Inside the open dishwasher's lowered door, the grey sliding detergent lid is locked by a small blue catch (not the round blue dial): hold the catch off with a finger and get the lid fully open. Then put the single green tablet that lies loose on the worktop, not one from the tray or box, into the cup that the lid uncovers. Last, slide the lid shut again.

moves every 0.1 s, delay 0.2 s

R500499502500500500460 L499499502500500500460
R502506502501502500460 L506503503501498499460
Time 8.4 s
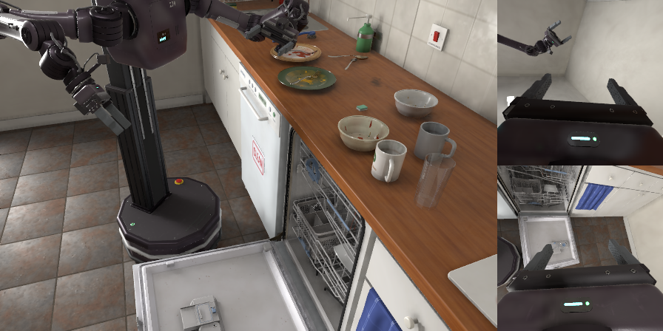C536 R421628465565573479514461409110e319578531 L511602549446507416582527449110e508623665

R507517503502505501460 L516508506503495498460
R513529505503508501500 L527514508506492497460
R517540506505511502460 L536519511508489496462
R519545507505513502460 L541522512509488496500
R519547507505514502460e518508469 L543523513509487495500
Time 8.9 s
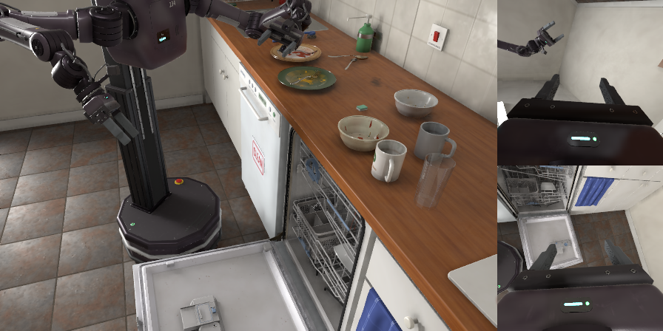C536 R425638466562575476506465407087e321578528 L520606551454515413587527458071e508622668

R519547507506514502460e521511466 L544523513509487495500
R519547507506514502460e525511464 L543523513510487495500
R519548507506514503463e531512462 L544523514510487495500
R519548507505514503500e535513463 L545524515509487495500
R519547507505514502500e537516466 L546524515509486495500
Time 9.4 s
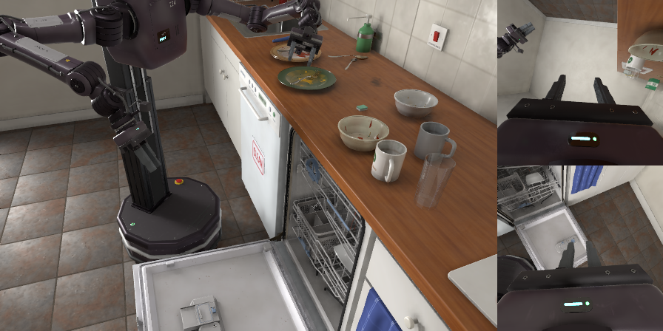C536 R436665469551581470483476405015e330582512 L544619557478534409596524485055e510617674

R519547507506514502500 L546524515510486495500
R519547507506514502500 L547523516509487495500
R519548507505514502500 L548525516509487495500
R519547508505514502500 L547525516509487495500
R519547508506513502500 L547524516509488495500
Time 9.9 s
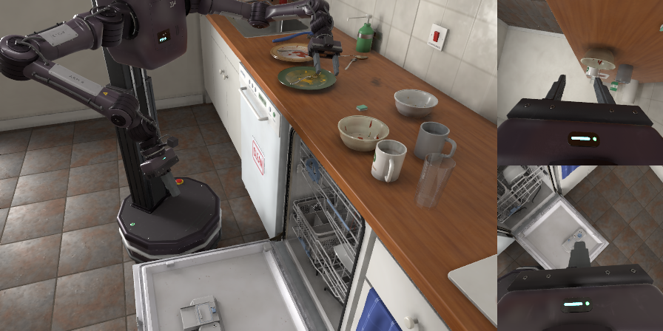C536 R447692472539586468458485410000e351591494 L570633565504550414598515513055e511612673

R519547507506513502500 L545523516509489496500
R519547508506514502500e551527494 L545522516508489496500
R519546508505514502500 L537519514506490496500
R518544507505513502500 L525513510504493497500
R514537507505510502500 L513506506503496498500
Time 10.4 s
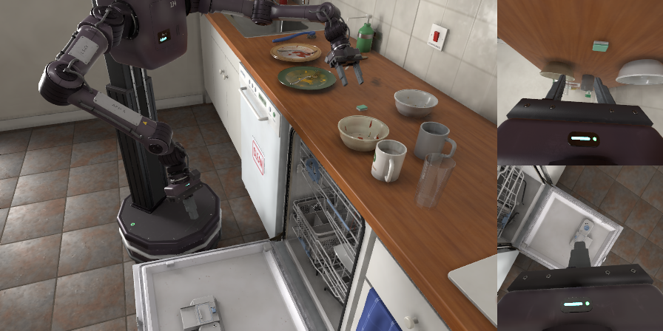C536 R458719476526591469437492423000e377605487 L596647573526562426593504536055e514607665

R510525505503507501500 L506501503
R506514503502505501500
R502506502 L498499501
R501501501 L498499501
hold
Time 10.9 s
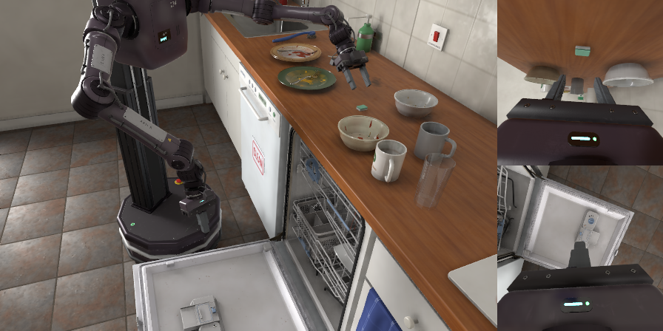C536 R465734478519594472426495433000e394617490 L602650575531564430592500540055e514605660

hold
L498499501
hold
L497499502
R498498501 L496498502
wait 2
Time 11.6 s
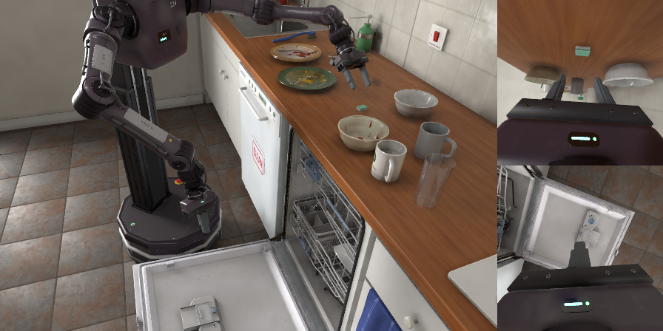C536 R465735478519594472426495433000e395618490 L602650576531564430592500540055e514605661

L498500501
hold
L499503500
L500512498500499500500
L502521495
L503526493
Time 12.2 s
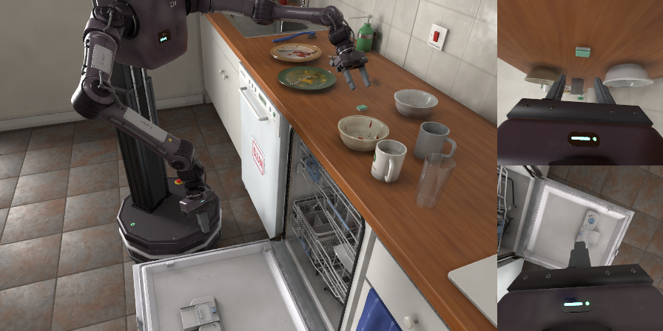C536 R464734478519594472426495433000e394617490 L602651575531564430591500541055e514605661

L503526493
L502520494
L500514495
L499511496
L499506498
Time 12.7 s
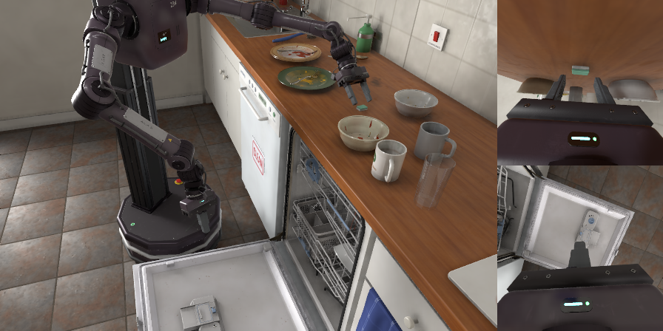C536 R464734478519594472426495433000e394617490 L605664571531564430591500541055e514606649

L498501499
L497500501
R500499501 L496500501
Le500502502
L496499502
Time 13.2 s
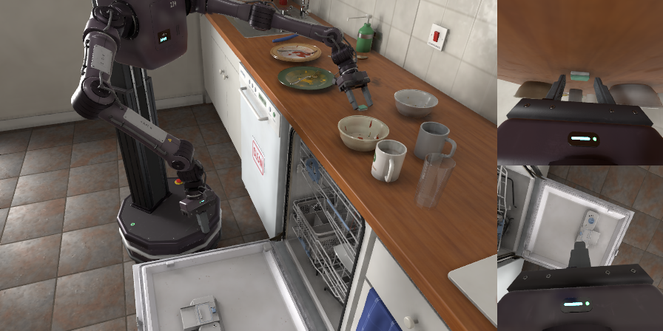C536 R464734478519594472426495433000e394617490 L606667569531564430591500541055e512604639

hold
hold
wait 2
L494499502500500500487
L493498503501500500460e502503512
L494498504500500500460
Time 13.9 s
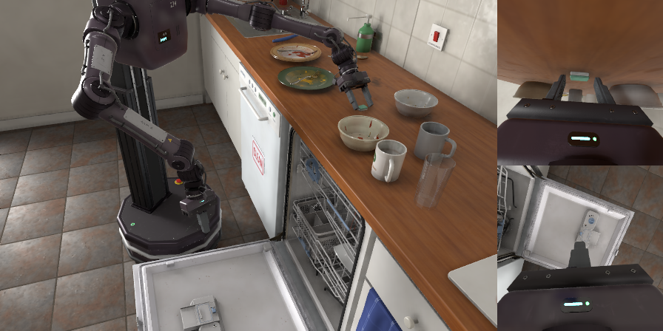C536 R464734478519594472426495433000e394617490 L606667569531564430591500541055e512604640

L495498503500500500460
L496498502500500500464
L496497501
L494491502
L491483503
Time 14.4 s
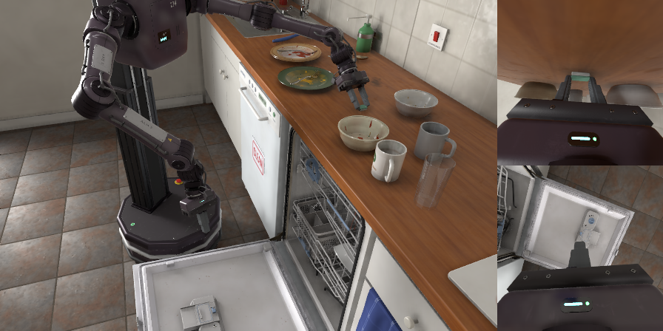C536 R464734478519594472426495433000e394617490 L605667570531565431591500541033e513605644

L488474505
L486469504
L487468503
L488470502
L490475502
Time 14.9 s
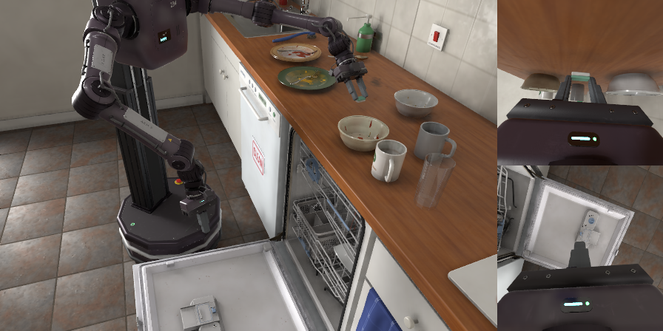C536 R464734478519594472426495433000e394617490 L602659571532565431591500542033e514606658

L492482502
L495490502
L498496501
hold
hold
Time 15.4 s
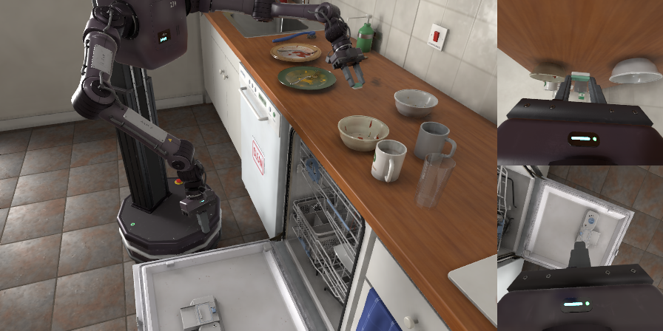C536 R464734478519594472426495433000e394617490 L597646572531565431591500541033e515603664

L487496496499499503500
L475493491498498507500
L463490486498497511500
L455487482498496514500
L451486480498496516500
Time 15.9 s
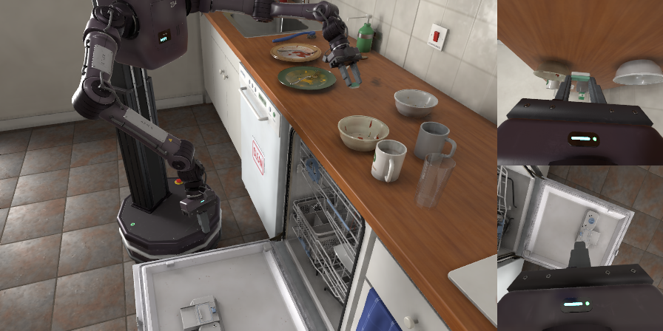C536 R464734478519594472426495433000e394617490 L592644569529565430590505543033e514604666

L450486480497496516500
L450486480497496516500e499509491
L450486480497496516500e499509489
L450487480497496516500
L450488481497496516500
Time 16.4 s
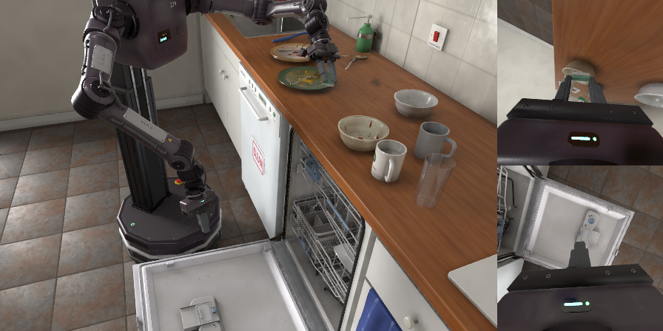C536 R464734478519594472426495433000e394617490 L567637558516568429581532549033e513608666

L448492482498496517500
L448496483498496517500
L448502484499496517500
L449506487499495517500
L450512489500495518500
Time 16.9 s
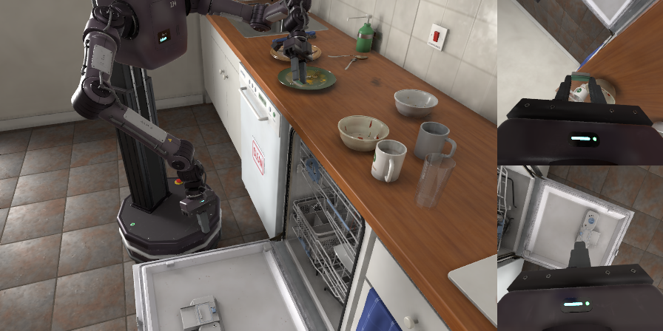C536 R464735478519594472426495433000e394617490 L539633547501567426563557553033e512613662

L450517491500496518500
L452522493501496517500
L453527496501496517500
L455529497501496517500
L455530497502496516500
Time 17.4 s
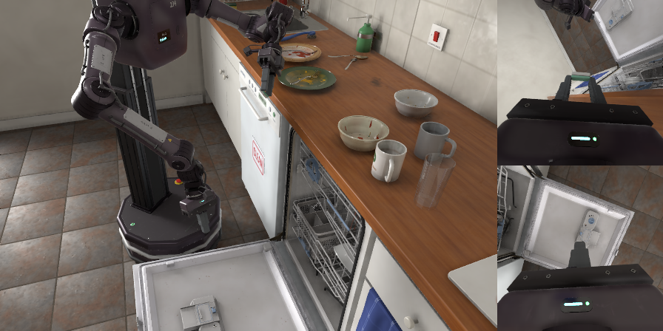C536 R464735478519594472426495433000e394617490 L512640541485565426535573558033e508624659

L456531498502496516500
L457532498502496516500
L456531498502496516500
L456530498502496516500
L456530497501496516500
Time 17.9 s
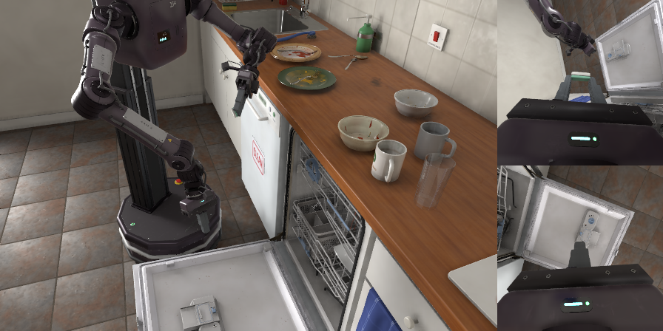C536 R464735478519594472426495433000e394618490 L487658538471561426506578562033e499638659

L456530497501496516500
L457531498502496516500
L457530498502496516500
L459529498502496516500
L461527498502496515500
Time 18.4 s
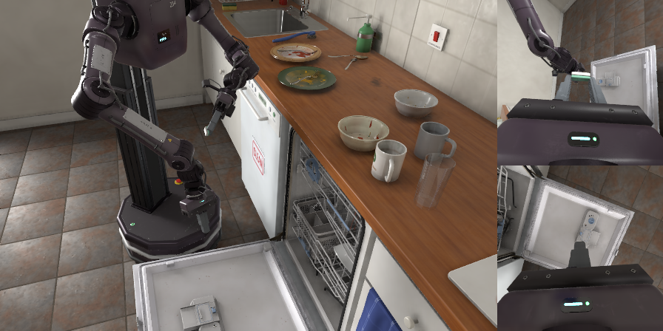C536 R464734478519594472426495433000e395618490 L463675536459553426478573565033e486651661

L470521498501497511500
L479513499500498507500
L489507501501499504500
L496503502
L499501501
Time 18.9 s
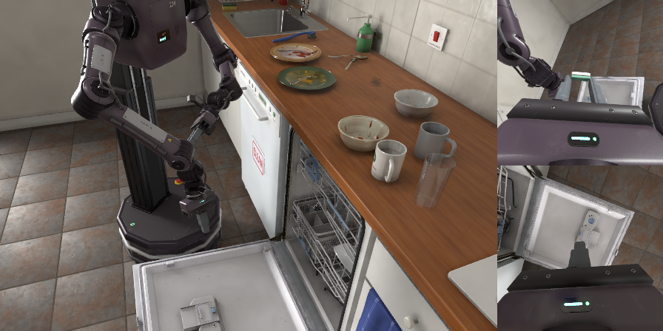C536 R464735478519594472426495433000e395618490 L445688534452544424457564564033e473658662

L499500501
hold
hold
hold
hold
hold
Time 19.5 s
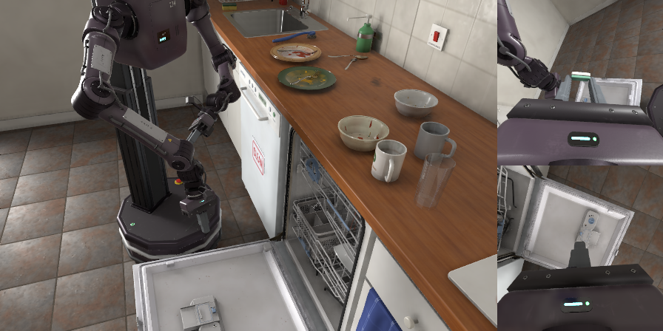C536 R464735478519594472426495433000e395618490 L444689534451544425456562565033e472659661

L501499501
hold
L501500502
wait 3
R499501501 L499501501e497504499
R499504501 L499504501e497507499
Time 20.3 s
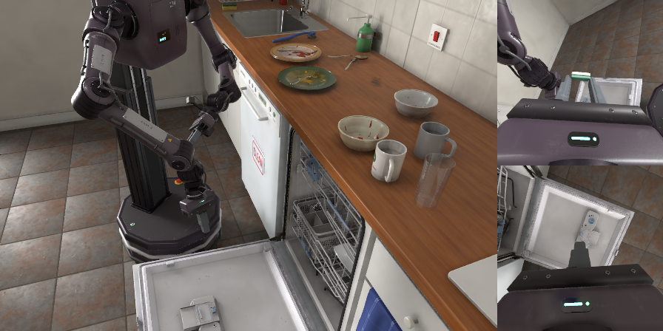C536 R464735478519594472426495433000e395618490 L444689534451544425456562565033e473659662

R500508501e502509500 L500508501e499510499
R500512501e503513500 L500512501e500513499
R500515501e502517500 L500516501e500516499
R500518501e501520501 L499519501e501518499
R500522501e502522501 L499522501e500520499
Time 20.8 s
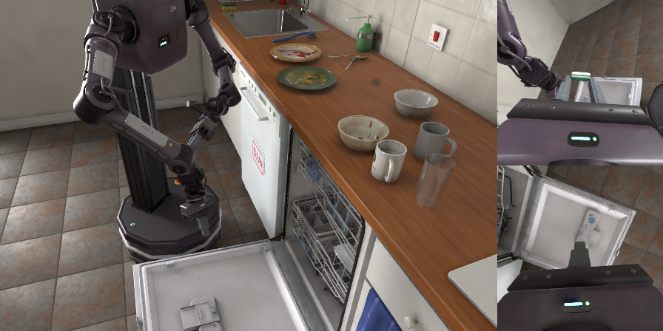C536 R464740478519594472426495433000e395621490 L444694534451544425456562565033e472663661

R500525501e504524502 L500525501e500521499
R500523501e503523501 L500523501e500521499
R499519501e501521500 L500520501e500520499
R499518501e500520500 L499518501e500520499
R499519501e501521500 L499519501e501520500
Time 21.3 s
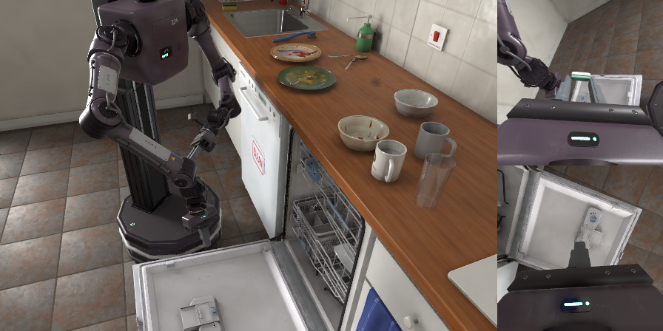C536 R464751478519594472426495433000e396633490 L444706534451544425456562565033e471674661

R500519501e502521500 L500520501e501520500
R500519501e502521501 L501520501e501520500
R500519501e501521500 L500519501e500520500
R500520501e501522501 L499519501e500520500
R500519501e501521500 L499519501e500520500
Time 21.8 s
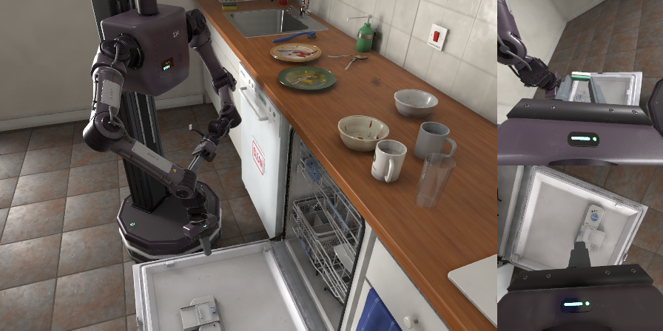C536 R464764478519594472426495433000e396644490 L444718534451544425456562565033e471685661

R499518501e501520500 L500519501e501520500
R499519500e501521500 L500520501e501520500
R500519501e501521500 L500519501e500520500
R500519501e501521500 L500519501e500520500
R500518501e501520500 L499518501e500520500
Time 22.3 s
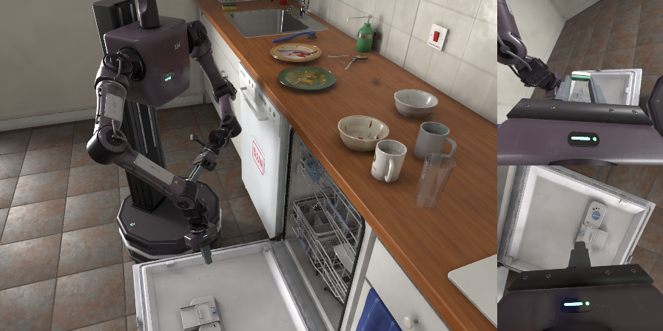C536 R464775478519594472426495433000e395656490 L444729534451544425456562565033e471696661

R500519501e501521500 L499520501e500520500
R500519501e501521500 L500520501e501520500
R499520501e501521500 L500520501e501520499
R499519500e501520500 L500519501e500520500
R500519500e501521500 L500519501e500520499
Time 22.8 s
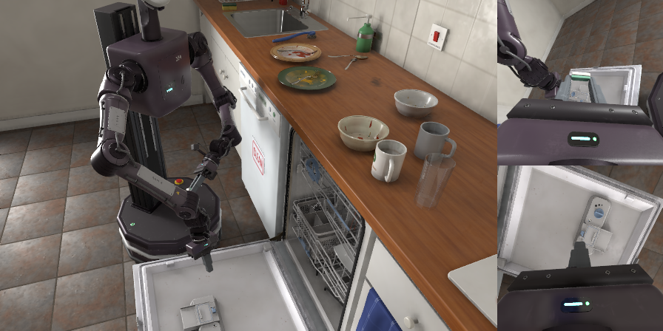C536 R464786478519594472426495433000e396667490 L444741534451544425456562565033e471708661

R500519500e501521501 L499520501e500520499
R500518501e501520500 L500518500e501520499
R500519501e501521500 L500519500e500520499
R500519501e501521500 L500519501e500520500
R500519501e501521500 L499520501e500520500
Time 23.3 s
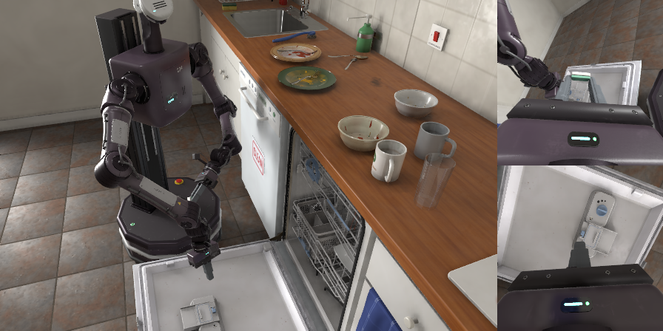C536 R464797478519594472426495433000e396678490 L444751534451544425456562565033e471719661

R500519501e501521500 L500519501e501520500
R499519500e501521500 L500519501e501520500
R499519500e501521500 L500520501e500520500
R500519501e501521500 L499520501e500520500
R500518501e501520500 L499518501e500520500
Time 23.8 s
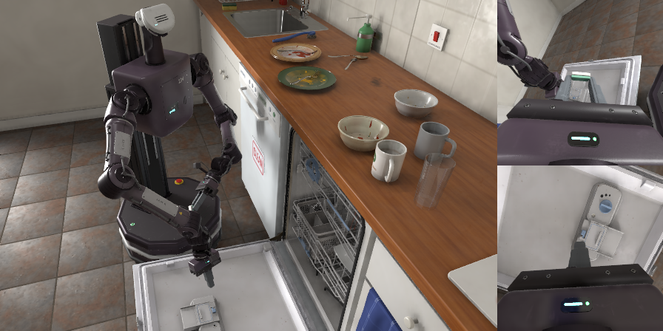C536 R464808478519594472426495433000e396689490 L444763534451544425456562565033e471730661

R500515501e500518499 L500515501e501520500
R500510500e499515499 L500511500e501517499
R500506500e499510500 L500507500e501511499
R500503500 Le501504500
L500501501
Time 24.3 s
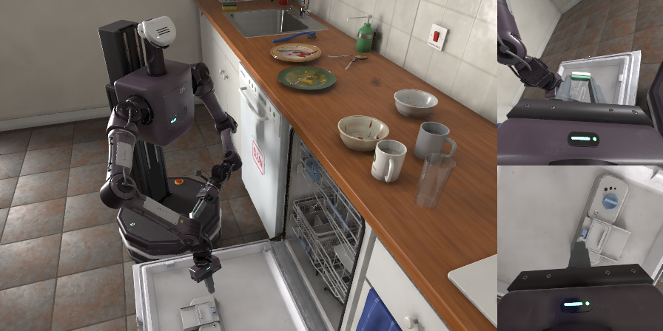C536 R464817478519594472426495433000e395699490 L444771534451544425456562565033e472741661

hold
hold
hold
R502507495
R504515490
R505521487
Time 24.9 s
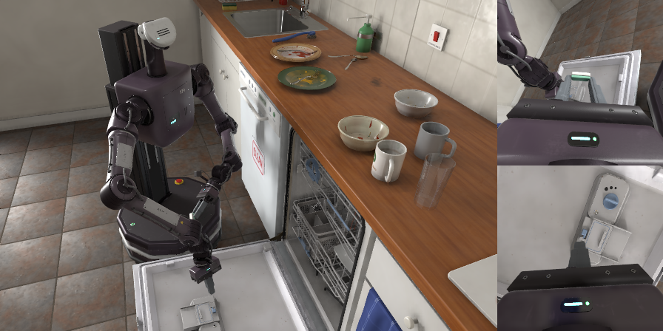C536 R464817478519594472426495433000e395700490 L444772534451544425456562565033e472742661

R505523486500501499500
R505521487
R503518490
R502513494
R501510497
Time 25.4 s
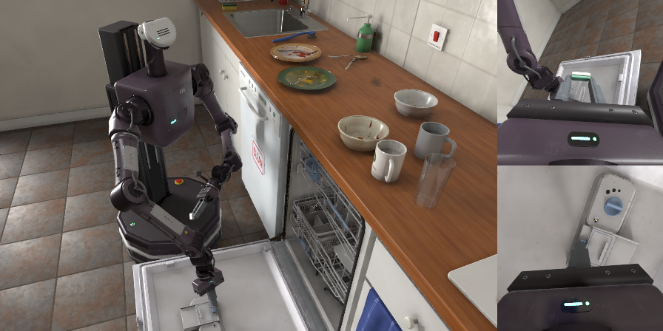C536 R467829471519594472425496434000e402707494 L444772534451544425456562565033e472742661

R500508499
R499507500
R500505500
R500505498
R500505497
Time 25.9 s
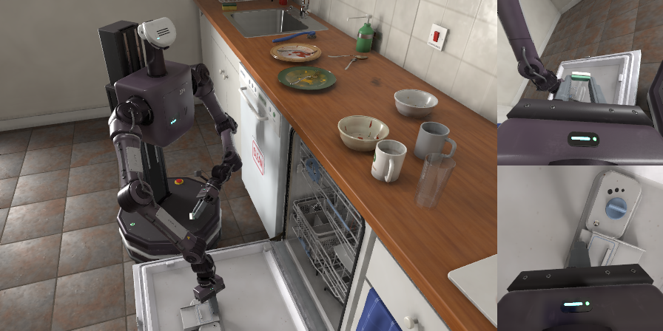C536 R468834469520594472425496434000e405711497 L444772534451544425456562565033e472742661

R500505498
R500505499
hold
hold
R500492499 L499500497500499504500
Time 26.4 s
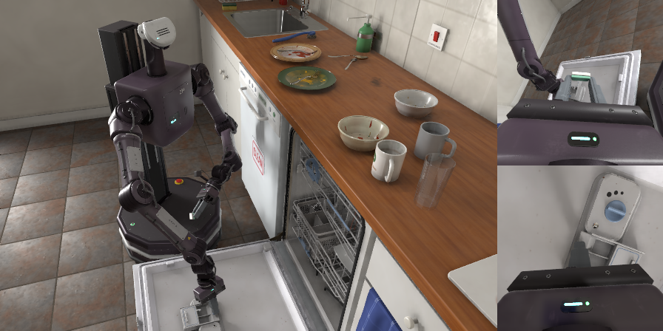C536 R468834468519594472425496434000e406711497 L444772534451544425456562565033e472742661

R500482499 L499500495500499508500
R500483499 Le505497497
Le513493501
R499497502500499500540 L500499501499499501500e515492501
R498485502501499499540 L499500497499499506500e507496496
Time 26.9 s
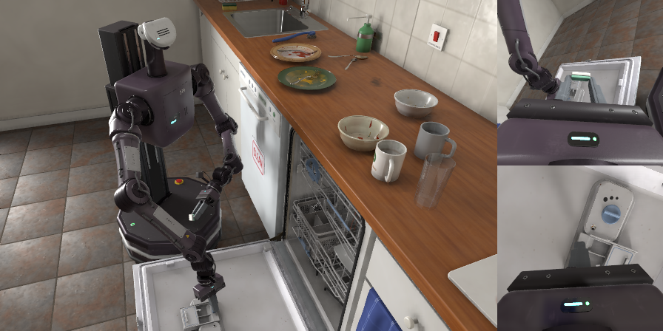C536 R468829468520594472425496434000e403708495 L444772533449541424452559564033e472742660

R495469504503499498540 L498500492500499513500
R491457509506498496540 L497500490500499516500
R487452513509497494540 L498500490500498517500
R485450515511496493540 L498501490500498518500
R484450516511496493500 L498501489500498518500
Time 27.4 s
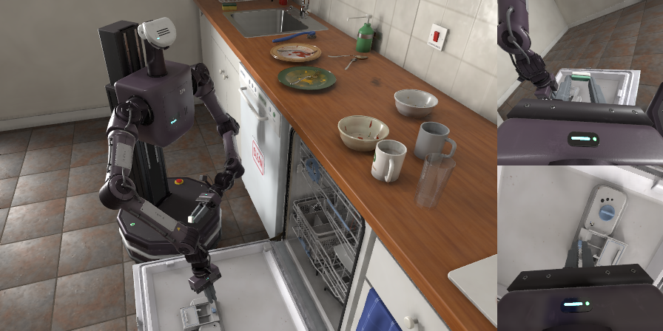C536 R465815470525595479427503432013e394700490 L443772529444530423440549563033e474741657

R483451518511496493500 L499500489500498517500
R483451521512496493500 L499500489500498517500
R482453524511496493500 L499500489500498517500
R482454527510496493500 L500500489500498517500
R481457532510496494500 L500500489500498517500
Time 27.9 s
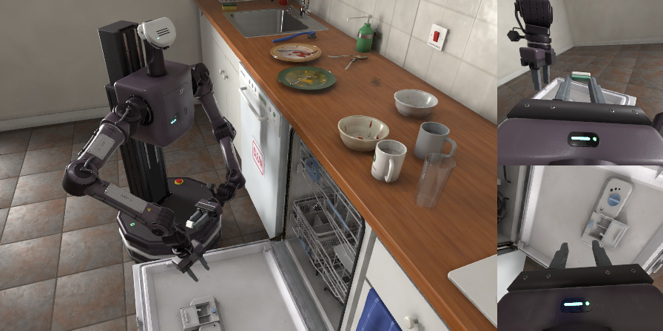C536 R456788480538593500434527430046e369684488 L443773523440510421425525561033e470742649

R481460535510496494500 L500500489500498517500
R481464537509497495500 L500500490500498517500
R481467537507497495500e469487520 L500500490500498516500
R485474531506498496500 L500500492500499512500
R490482522504499498500 L500500495500499508500
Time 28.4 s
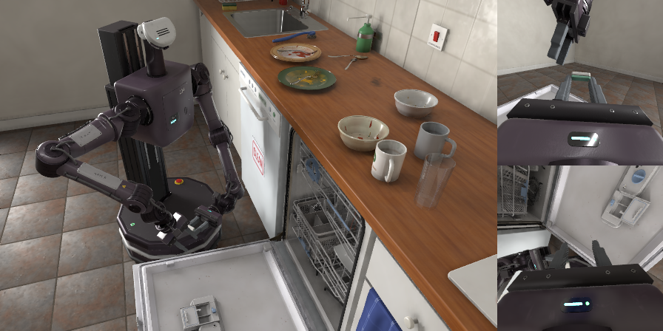C536 R445767498547586517442545432046e349671495 L443773516443490419418499558033e466741638

R494490513503499499500 L500500498500499505500
R497496507 L500500499500500503500
R499498503
R500499502
hold
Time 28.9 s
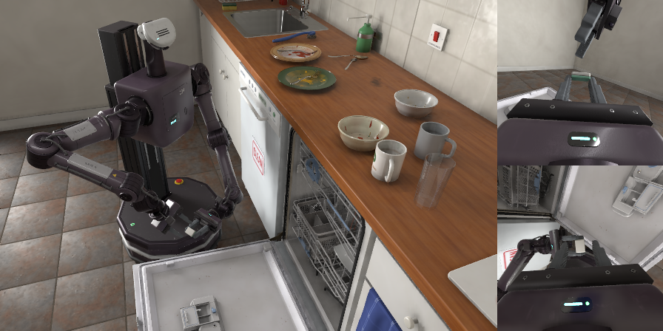C536 R441760506550584523445551434046e340668502 L443774514445484418419489557033e464740632

hold
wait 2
R503507504500499500497
R506514508
R508517508499499500500
R507516508
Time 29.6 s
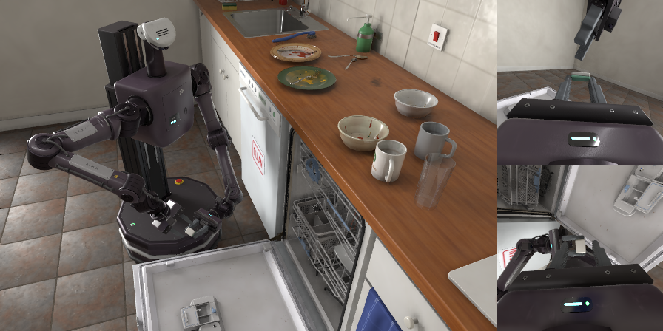C536 R442762507549584524446551433046e341668501 L443774514445484418419489557033e464740632

R506513507
R504509505500500500500
R503507503
R503505503
R502503502
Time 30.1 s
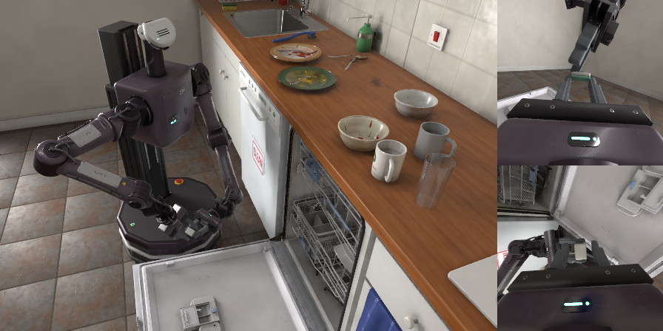C536 R446770511549584524446551433043e347671496 L443774514445484418419489557033e464740632

R501502501
hold
hold
R500499501
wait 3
R500499502500500500490
R500500502500500500460
R500500501500500500460
